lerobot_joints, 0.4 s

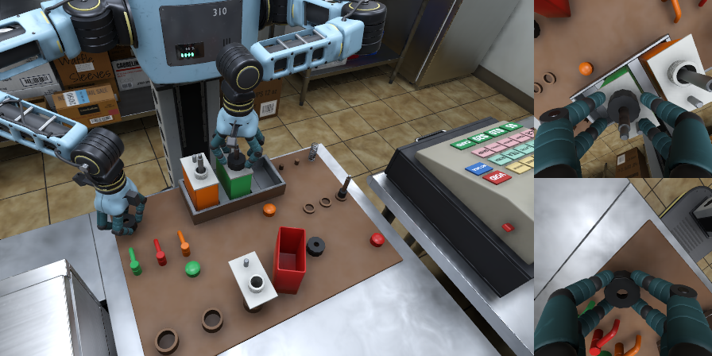R joints 80 78 -97 126 77 -77 -86, 370 -296 43, 1 0 -100, -70 71 0, 19, tips 19 -18 129, 19 17 130, -19 17 129, -19 -18 129. L joints 100 14 -94 102 -81 86 -35, 381 -29 167, 0 1 -100, -55 -84 -1, 40, tips 18 28 131, 19 -28 131, -19 -28 131, -19 28 131. Torso joints 688. Base. Camera 862 -257 703, -55 36 -75, 46 88 9
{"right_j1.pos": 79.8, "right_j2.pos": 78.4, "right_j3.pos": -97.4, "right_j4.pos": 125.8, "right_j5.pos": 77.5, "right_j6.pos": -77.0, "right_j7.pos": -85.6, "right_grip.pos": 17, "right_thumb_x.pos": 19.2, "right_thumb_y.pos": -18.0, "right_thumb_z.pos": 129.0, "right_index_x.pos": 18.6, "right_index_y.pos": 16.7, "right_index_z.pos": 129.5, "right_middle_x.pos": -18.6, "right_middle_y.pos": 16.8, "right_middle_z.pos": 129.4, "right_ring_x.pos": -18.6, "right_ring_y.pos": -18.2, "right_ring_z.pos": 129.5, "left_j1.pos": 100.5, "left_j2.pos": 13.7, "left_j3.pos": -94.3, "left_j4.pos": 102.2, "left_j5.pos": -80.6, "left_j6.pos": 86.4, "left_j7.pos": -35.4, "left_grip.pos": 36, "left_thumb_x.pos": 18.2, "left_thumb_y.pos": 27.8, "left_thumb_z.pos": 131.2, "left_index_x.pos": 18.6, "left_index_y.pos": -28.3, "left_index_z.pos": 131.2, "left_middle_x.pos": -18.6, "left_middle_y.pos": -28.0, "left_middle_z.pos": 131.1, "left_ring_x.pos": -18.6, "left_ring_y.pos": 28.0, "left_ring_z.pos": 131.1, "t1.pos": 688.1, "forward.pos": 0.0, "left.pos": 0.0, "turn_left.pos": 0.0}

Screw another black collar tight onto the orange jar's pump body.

{"right_j1.pos": 80.7, "right_j2.pos": 79.0, "right_j3.pos": -96.3, "right_j4.pos": 126.5, "right_j5.pos": 78.9, "right_j6.pos": -78.6, "right_j7.pos": -85.9, "right_grip.pos": 3, "right_thumb_x.pos": 18.2, "right_thumb_y.pos": 4.0, "right_thumb_z.pos": 119.0, "right_index_x.pos": 18.6, "right_index_y.pos": -18.2, "right_index_z.pos": 108.5, "right_middle_x.pos": -18.6, "right_middle_y.pos": -17.2, "right_middle_z.pos": 109.4, "right_ring_x.pos": -18.6, "right_ring_y.pos": 17.6, "right_ring_z.pos": 108.5, "left_j1.pos": 103.4, "left_j2.pos": 13.4, "left_j3.pos": -97.2, "left_j4.pos": 102.3, "left_j5.pos": -78.4, "left_j6.pos": 83.6, "left_j7.pos": 20.6, "left_grip.pos": 36, "left_thumb_x.pos": 18.2, "left_thumb_y.pos": 27.8, "left_thumb_z.pos": 131.1, "left_index_x.pos": 18.6, "left_index_y.pos": -28.6, "left_index_z.pos": 131.2, "left_middle_x.pos": -18.6, "left_middle_y.pos": -28.0, "left_middle_z.pos": 131.2, "left_ring_x.pos": -18.6, "left_ring_y.pos": 27.9, "left_ring_z.pos": 131.2, "t1.pos": 689.5, "forward.pos": 0.0, "left.pos": -0.1, "turn_left.pos": 0.0}
